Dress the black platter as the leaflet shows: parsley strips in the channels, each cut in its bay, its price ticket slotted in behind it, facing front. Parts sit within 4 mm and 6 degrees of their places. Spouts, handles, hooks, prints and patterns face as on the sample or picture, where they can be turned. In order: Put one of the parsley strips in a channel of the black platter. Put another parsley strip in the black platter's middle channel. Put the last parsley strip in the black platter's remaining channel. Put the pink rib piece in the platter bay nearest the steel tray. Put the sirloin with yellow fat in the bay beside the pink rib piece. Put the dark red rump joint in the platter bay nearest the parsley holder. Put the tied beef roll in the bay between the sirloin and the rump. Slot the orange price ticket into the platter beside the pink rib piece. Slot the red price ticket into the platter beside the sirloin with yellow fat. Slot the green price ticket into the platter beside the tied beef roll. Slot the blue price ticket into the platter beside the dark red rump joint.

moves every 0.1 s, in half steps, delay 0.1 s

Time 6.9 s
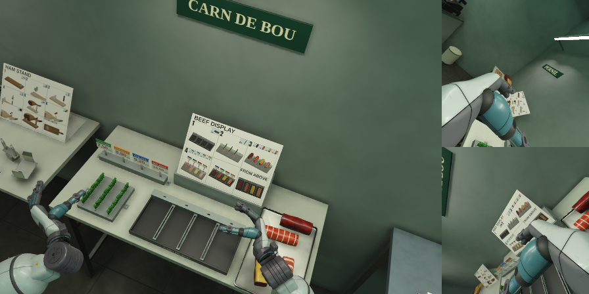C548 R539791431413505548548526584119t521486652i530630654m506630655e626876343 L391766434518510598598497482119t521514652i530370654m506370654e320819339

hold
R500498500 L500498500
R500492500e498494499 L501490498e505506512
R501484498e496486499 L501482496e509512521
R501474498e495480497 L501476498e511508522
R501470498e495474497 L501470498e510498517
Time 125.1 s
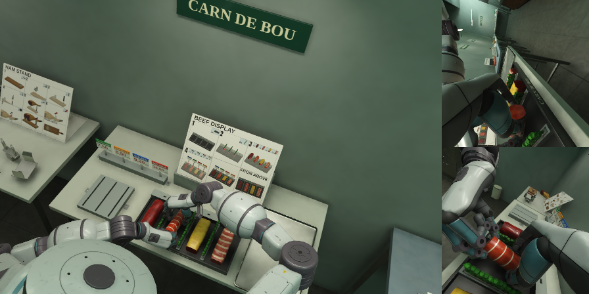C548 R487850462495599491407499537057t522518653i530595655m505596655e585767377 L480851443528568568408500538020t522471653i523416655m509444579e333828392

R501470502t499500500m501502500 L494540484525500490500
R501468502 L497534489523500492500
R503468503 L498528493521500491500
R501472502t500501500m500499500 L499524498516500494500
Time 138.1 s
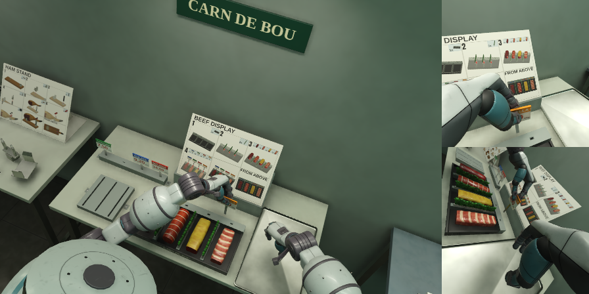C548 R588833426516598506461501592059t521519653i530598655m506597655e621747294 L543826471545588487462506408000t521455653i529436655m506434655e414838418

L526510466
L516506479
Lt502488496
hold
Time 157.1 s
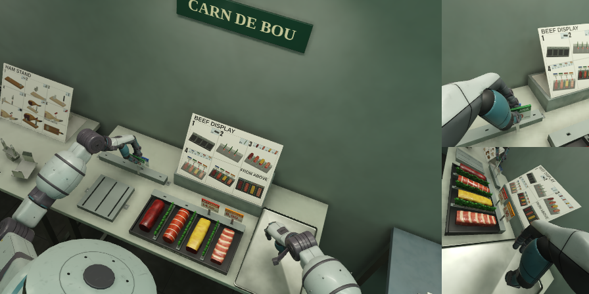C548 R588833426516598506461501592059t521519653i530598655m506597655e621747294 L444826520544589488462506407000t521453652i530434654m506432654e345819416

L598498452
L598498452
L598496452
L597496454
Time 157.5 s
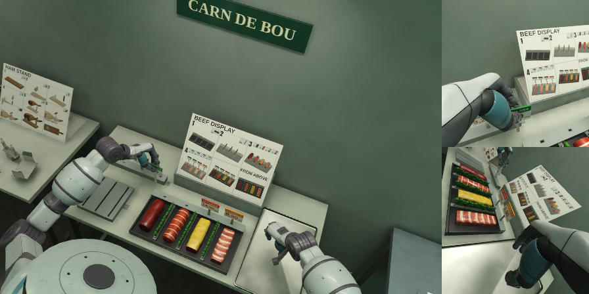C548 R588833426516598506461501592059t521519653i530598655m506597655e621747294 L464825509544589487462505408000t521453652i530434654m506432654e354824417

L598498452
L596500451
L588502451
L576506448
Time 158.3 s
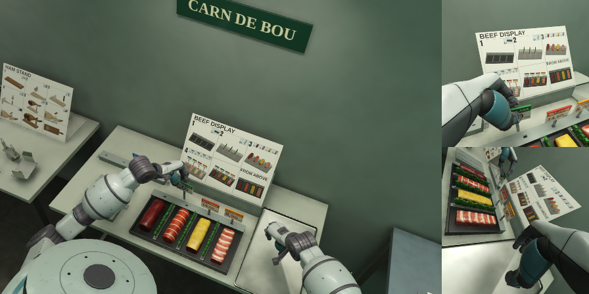C548 R588833426516598506461501592059t521519653i530598655m506597655e621747294 L495828488544589487462506408000t521453652i530434654m506432654e372834417

L513506481
L506502491
hold
hold
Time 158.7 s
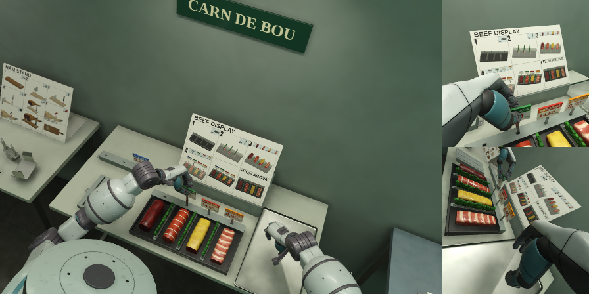C548 R588833426516598506461501592059t521519653i530598655m506597655e621747294 L497829486545589487462506408000t521453652i530434654m506432654e373835416

L500502500499496502500
L500504500501492502500
L502508501501490502500
L500514500501490504500t502490497
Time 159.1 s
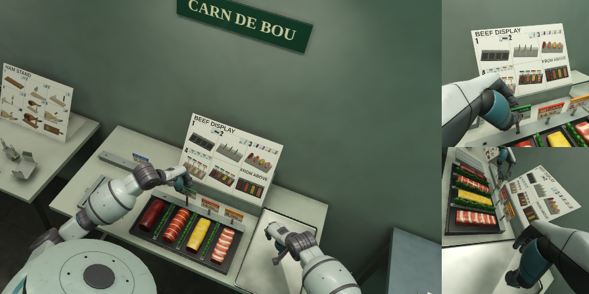C548 R588833426516598506461501592059t521519653i530598655m506597655e621747294 L497829486544589489466506406000t521453652i530434654m506432654e374836415

L500518500
L500520500
L500520500
L498518499
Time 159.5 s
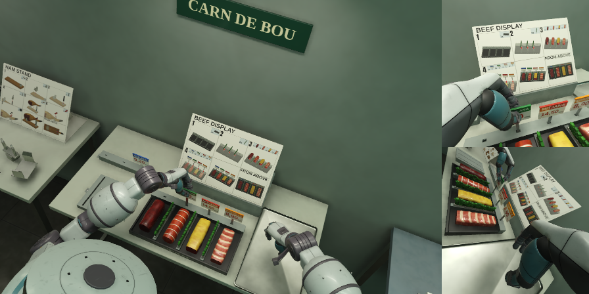C548 R588833426516598506461501592059t521519653i530598655m506597655e621747294 L497834486543590490468505405000t522453652i530434654m506432654e374837414

L500518500
L500516500
L500514500
L500510500
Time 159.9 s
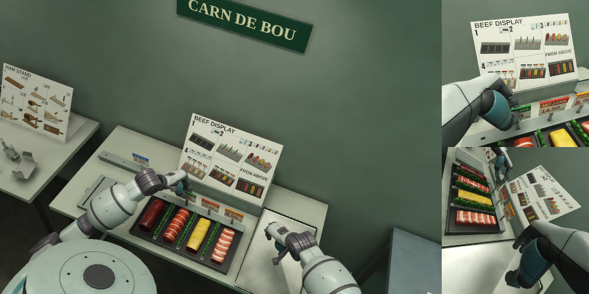C548 R588833426516598506461501592059t521519653i530598655m506597655e621747294 L497837486543590491468505405000t522453652i530434654m506432654e374838412

hold
hold
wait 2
L500502500t502492498i500505498m500502499
L500504500t501497500i500502500m500501500
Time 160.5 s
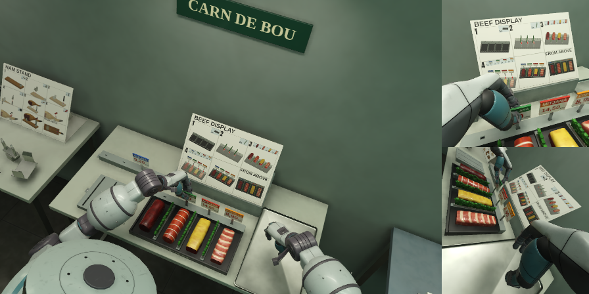C548 R588833426516598506461501592059t521519653i530598655m506597655e621747294 L497837486543590491468505405000t522453653i530434654m506432654e374838412

L500502500t500501500i500499500m500499500
Le495496503
L500498500t499501500m500499500
L500492500t500501500i500499500m500499500
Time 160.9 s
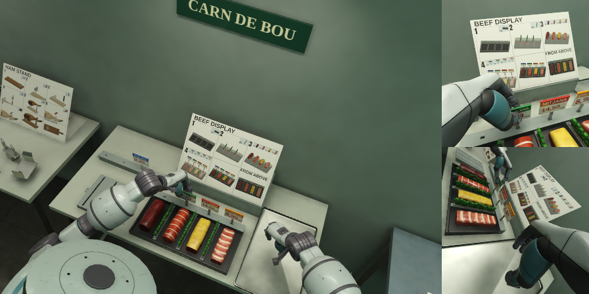C548 R588833426516598506461501592059t521519653i530598655m506597655e621747294 L497838486543590491468505405003t522455653i530432655m506431654e373838412

L500486500t500503500i500497500m500497500
L499478502t500507500i500491500m500492500
L495466505t500508500i500490500m500491500
L486456513t500505500
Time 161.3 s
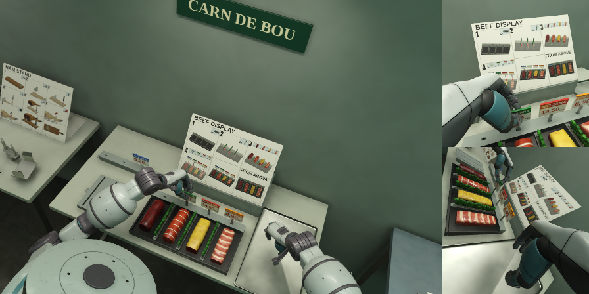C548 R588833426516598506461501592059t521519653i530598655m506597655e621747294 L497833486543590491468505405016t522461653i530425654m506424654e374836414

L470460527
L452472541
L435486555501502498500
L422494566501504498500
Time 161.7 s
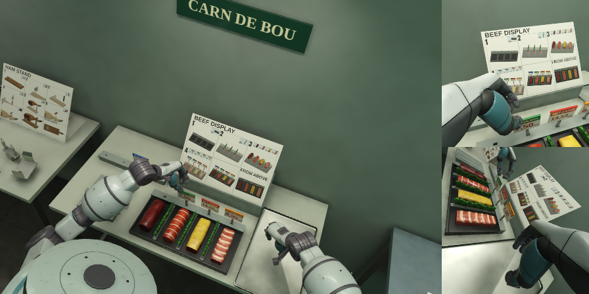C548 R588833426516598506461501592059t521519653i530598655m506597655e621747294 L488827494543590491468506405021t522463653i530422654m506421654e368831417

L417500569
L417500571500502500500
L419502571501502498500
L419502569501502498500
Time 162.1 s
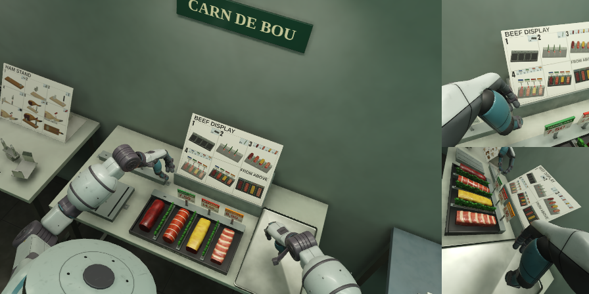C548 R588833426516598506461501592059t521519653i530598655m506597655e621747294 L470827509543589489466506406021t522463653i530422654m506421654e359826418

L417502569500502500500
L417500571500502500500
L419502571500502500500
L422504568500502500500
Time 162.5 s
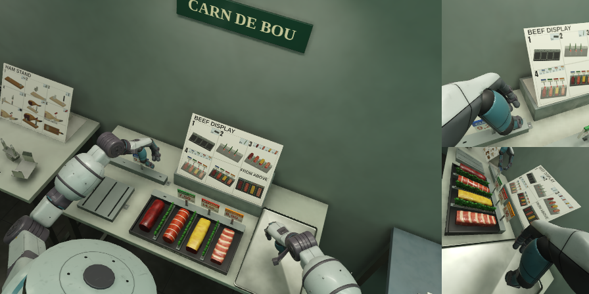C548 R588833426516598506461501592059t521519653i530598655m506597655e621747294 L453827524544589488464505407021t522463653i530422654m506421654e354820421

L431508558501502498500
L443516549
L463530531
L479536517
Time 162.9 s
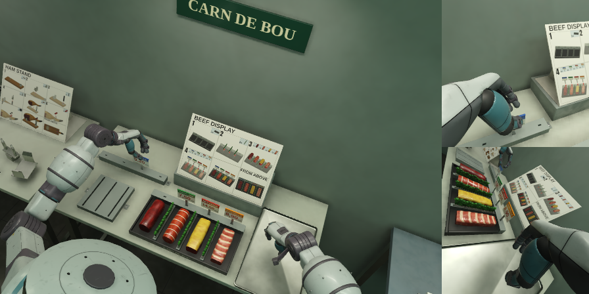C548 R588833426516598506461501592059t521519653i530598655m506597655e621747294 L442830534545589487463506407021t522463653i530422654m506421654e352817422

L492542508i500499500
L498542501
L500534500
L500520500
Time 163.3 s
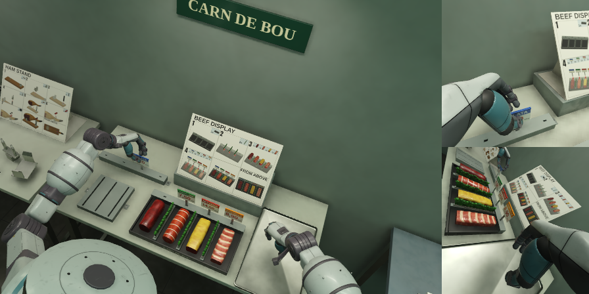C548 R588833426516598506461501592059t521519653i530598655m506597655e621747294 L440839535544589488463506407022t522463653i530421655m506421654e353820420

L500508500500502500500
hold
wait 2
Lt500497500i500503500m500503500
Lt500496500i500505500m500505500
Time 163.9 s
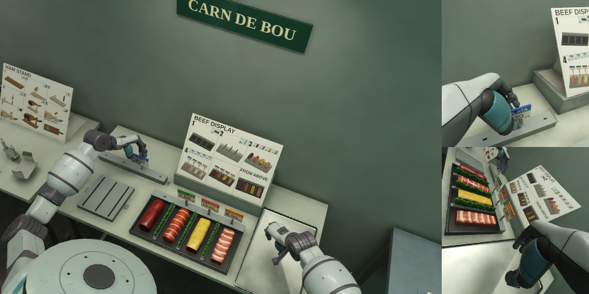C548 R588833426516598506461501592059t521519653i530598655m506597655e621747294 L440840535544589487462506408022t522463653i530421655m506421654e353820420

hold
Lt499496500i500505500m500505500
Li500505500m500505500
Lt500497500i500505500m500505500
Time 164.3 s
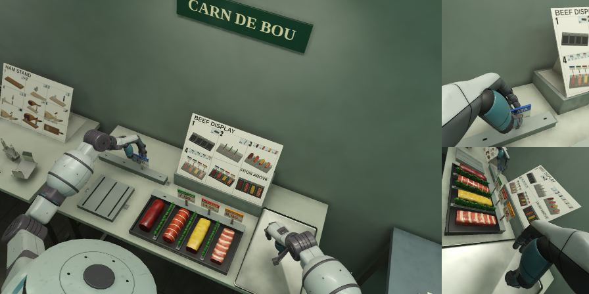C548 R588833426516598506461501592059t521519653i530598655m506597655e621747294 L440840535544589487462506408011t521458653i530427655m506428654e353820420

Lt500496500i500505500m500505500
Lt500496500i500505500m500505500
Lt500496500i500505500m500504500
Lt500499500i499502500m500500499
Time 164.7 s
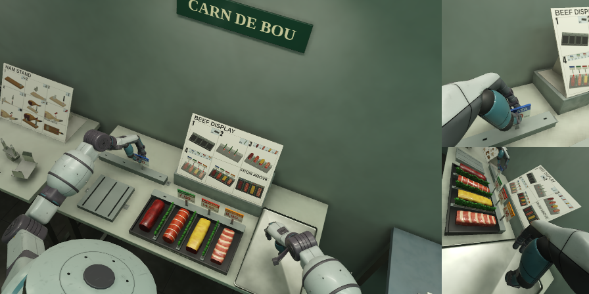C548 R588833426516598506461501592059t521519653i530598655m506597655e621747294 L440840535544589487462506408002t521455653i530432655m506433655e353820420

Lt501495498i499503498m500501499
Lt501490496i499506497m500502498
L500498500t501489496m500503498
L500490500i500507498m501504499
